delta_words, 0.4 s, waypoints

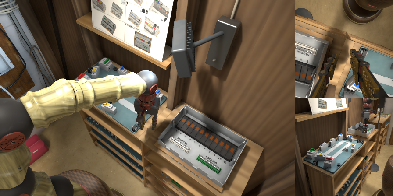R -8 802 473, 1 100 0, -96 1 27, 35. Base. Camera 919, -1 79 61, 100 1 0

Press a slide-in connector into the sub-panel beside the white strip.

R left 64 down 8 away 37 cw 16 tipleft 1 B500500500
